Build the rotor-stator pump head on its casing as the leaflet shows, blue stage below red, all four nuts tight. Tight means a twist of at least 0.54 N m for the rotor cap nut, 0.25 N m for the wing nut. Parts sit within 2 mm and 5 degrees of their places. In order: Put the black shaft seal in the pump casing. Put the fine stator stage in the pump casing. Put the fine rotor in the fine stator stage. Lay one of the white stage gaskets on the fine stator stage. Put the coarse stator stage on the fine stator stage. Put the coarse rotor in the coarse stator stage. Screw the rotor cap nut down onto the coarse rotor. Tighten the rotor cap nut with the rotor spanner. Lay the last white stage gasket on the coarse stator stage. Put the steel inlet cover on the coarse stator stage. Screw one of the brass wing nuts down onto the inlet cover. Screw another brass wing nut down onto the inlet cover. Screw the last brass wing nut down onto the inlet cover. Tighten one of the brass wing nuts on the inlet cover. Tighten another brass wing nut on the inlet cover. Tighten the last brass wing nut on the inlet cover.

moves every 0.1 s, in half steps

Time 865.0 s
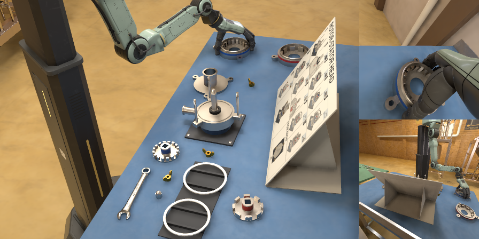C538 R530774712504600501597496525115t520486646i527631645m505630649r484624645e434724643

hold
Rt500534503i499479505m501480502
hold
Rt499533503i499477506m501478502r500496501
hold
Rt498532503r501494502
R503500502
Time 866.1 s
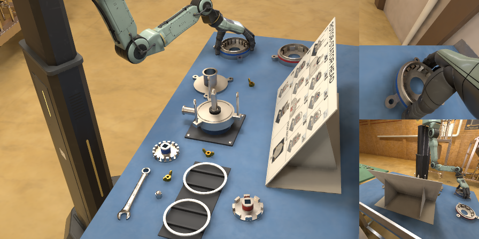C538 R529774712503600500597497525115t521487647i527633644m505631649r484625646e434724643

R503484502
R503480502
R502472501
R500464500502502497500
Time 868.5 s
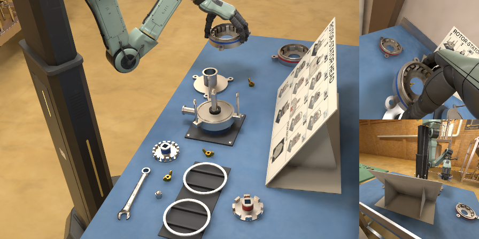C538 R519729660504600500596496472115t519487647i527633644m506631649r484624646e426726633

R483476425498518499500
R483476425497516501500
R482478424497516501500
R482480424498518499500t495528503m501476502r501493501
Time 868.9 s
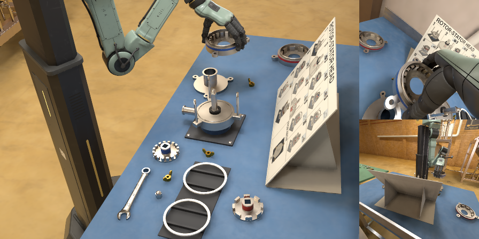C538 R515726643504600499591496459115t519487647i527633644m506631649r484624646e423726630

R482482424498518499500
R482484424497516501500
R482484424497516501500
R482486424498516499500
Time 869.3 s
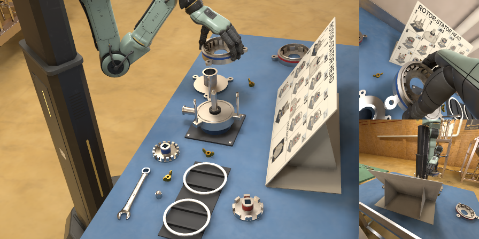C538 R512724626504600498585496448115t519486646i528633644m506631649r484624646e419726628

R482488424498516499500
R481488426497518501500
R482488427497518501500
R485492431497516501500t496527503i498475506
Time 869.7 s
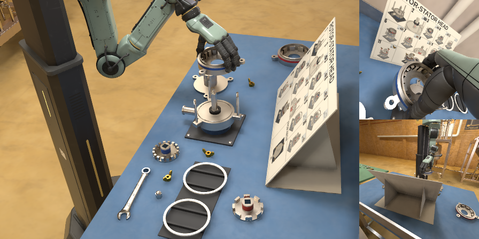C538 R508724609503600498578496437115t519486646i528633644m506631649r484624646e417727628

R485494435498514499500
R486496441498514499500
R486498448497512501500
R488500453497510501500
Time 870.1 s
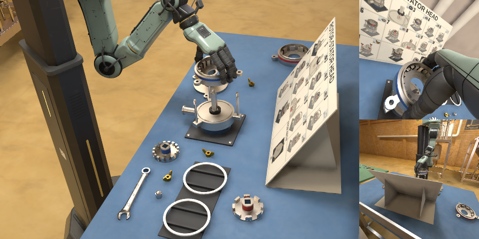C538 R505725596503600498571497430115t519486646i527632644m506631649r484624646e416727628

R491500460498510499500
R491502467498508499500
R494506475498506499500
R495510488497504501500t497527503
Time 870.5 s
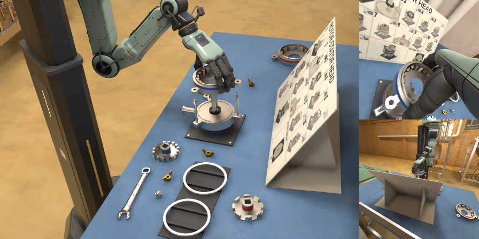C538 R504728590503600498567496426115t519486646i527632644m506631649r484624646e415726628

R498508496
R499504502
R499498502
hold
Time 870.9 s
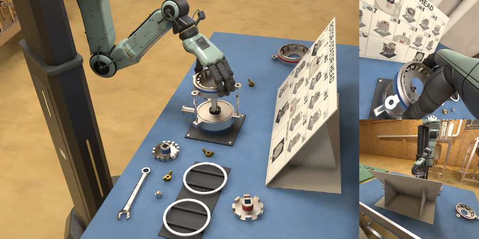C538 R504731589502600497567496426115t519486646i527632644m506630649r484624646e412726629

hold
hold
hold
R497490501
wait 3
R497492501
R496494500497500501500t498527503i498474506m500476502r502493502
R497494498
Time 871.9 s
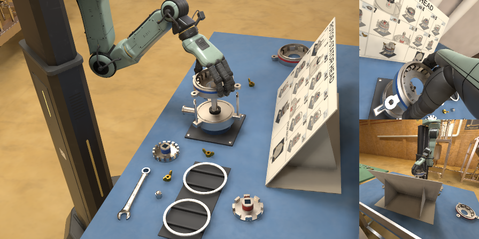C538 R504731589502600496567496426115t520486646i527632644m505630649r484624646e412726629

R498496499499500502500
R498498499
R499500502
R499500502
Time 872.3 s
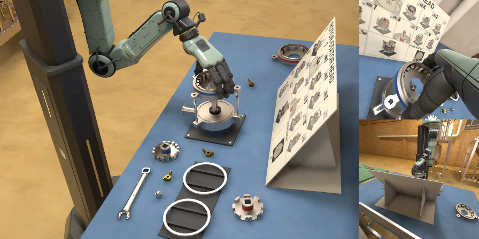C538 R504733589501600496567496426115t521486647i527632644m505630650r484623646e411726629

R497500501
R497500501t495528503m501477502r502495501
R497502501
R498502499
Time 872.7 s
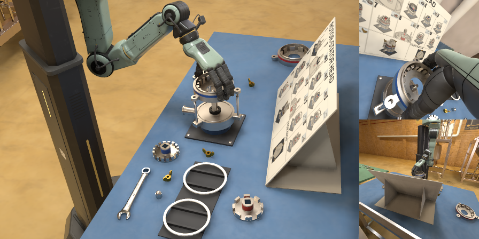C538 R503735589501600496567496426115t521486646i527632644m505630650r484623646e409726629

R500502500
R499500502
R497500501
R499500502
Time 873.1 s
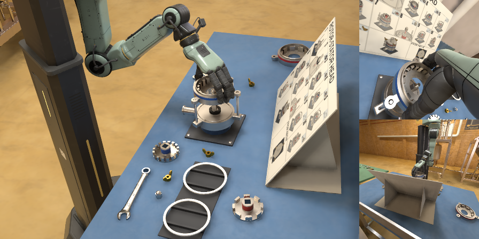C538 R503738589501600496567496426115t520486646i527632644m505630650r484623646e408726630

R499502502
R497502501
R498502499
R500500500
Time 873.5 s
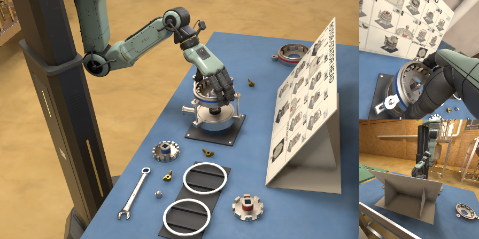C538 R503740589501600496567496426115t520486646i527632644m505630650r484624646e406726630

R499500502498502499500
R497500501
R499502502
R499502502500500500500
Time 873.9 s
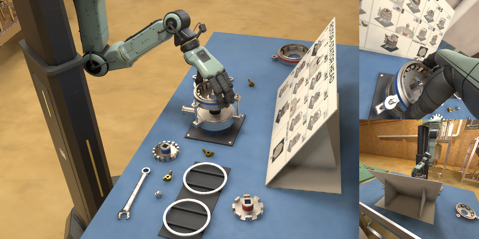C538 R503743589501600495567496426115t520486646i527632644m505630650r484624646e405726631

R499502502
R497502501
R497500501
R498500499
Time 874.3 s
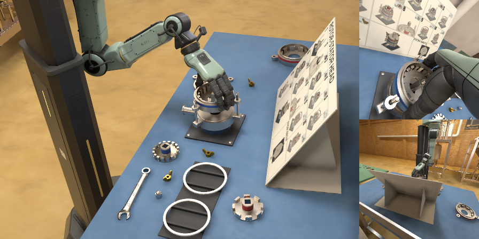C538 R503745589501600496567496426115t520486646i527632644m505630650r484624646e404726631

R500502500
R499502502
R499500502
R499500502
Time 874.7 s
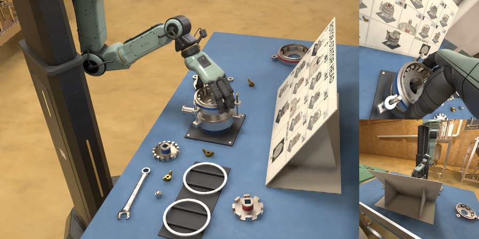C538 R503748589501600496567496426115t520486646i527632644m505630650r484624646e403726631

R497500501
R497500501
R500502500
R500502500
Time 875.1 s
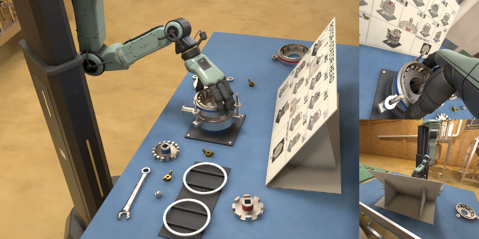C538 R504750589501600496567496426115t520486646i527632644m505630650r484624646e402725631

R497502501
R497500501
R499500502
R499500502
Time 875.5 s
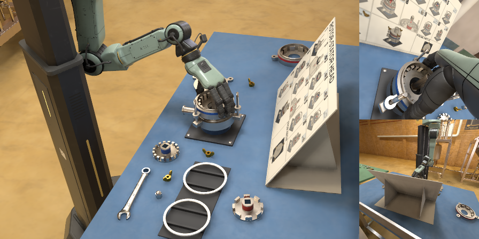C538 R503752589501600496567496426115t520486646i527632644m505630650r484624646e401725632

R497502501
R497502501
R499502502
R500500500
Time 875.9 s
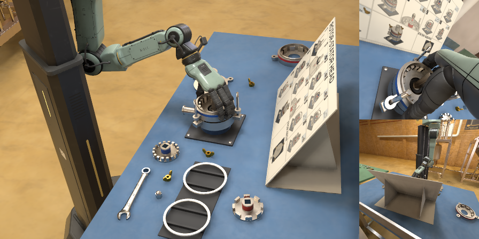C538 R503755589501600496567496426115t520486646i527632644m505630650r484624646e400725632

R500500500
R497500501
R497500501
R497502501
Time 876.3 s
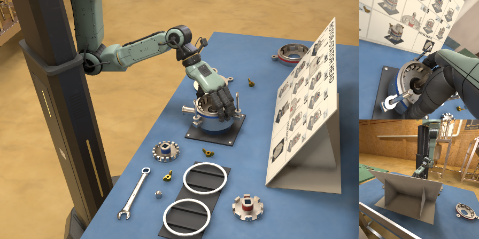C538 R504756589501600496567496426115t520486646i527632644m505630650r484624646e400725632

R499490502
hold
R500492500
hold
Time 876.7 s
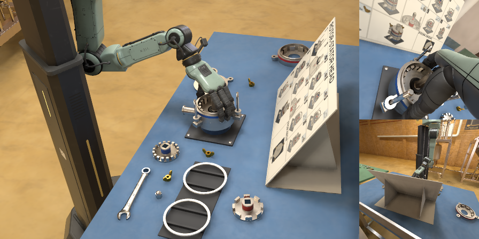C538 R504756589501600496567496426115t520486646i527632644m505630650r484624646e400725632

hold
hold
R498500499t498516503i499486505m500487502r501497501
Rt500501500i500499500m500499500r500499500
Rt500499500i500500499m500501500r500501500
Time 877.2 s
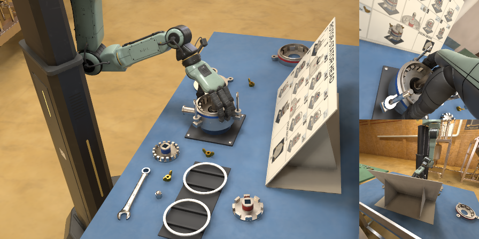C538 R503756589501600496567496426115t520485646i527634644m505631650r484624646e400725632

Ri500500499m500500499r500501499
Rt499500500m500501499
R499500502t500501501i500501500m500501499r500502499
Rt500498500i500504497m500504497r500505498
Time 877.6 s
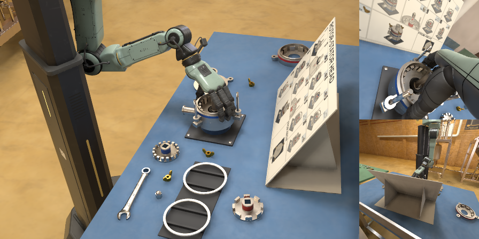C538 R503756589501600495567496426115t519481645i527635643m505633648r484626645e400725632

Rt500494498i500510493m500506495r500509495
Rt500491493i500513489m500507493r500509494
Rt500489492i500510492r500509494
Rt499495494i500504497m500501498
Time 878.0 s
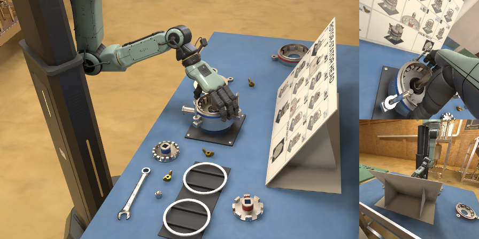C538 R503756589501600495567496426115t520471639i528648633m505640641r484637639e400725632

Rt500501499i500499501
Rt503504502i500497503
Ri500497503m500499501
Ri500497502
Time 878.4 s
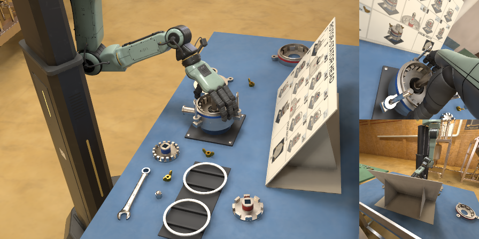C538 R503756589501600495567496426115t522473639i527645636m505639642r484639638e399725632

Ri500497502
Ri500497502
Ri500498503
Rt499500500i500497503
Rt498500500
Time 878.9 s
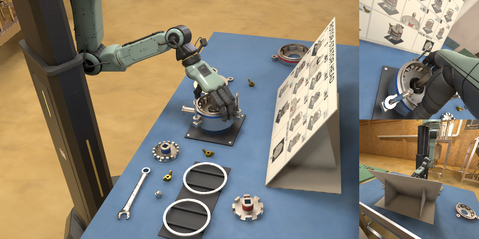C538 R503756589501600495567496426115t522474640i527641639m505639642r484639638e399725632

R500490500t497500500i500497502
R500472500t498500500i500498502
R500450500502500501500
R500430500
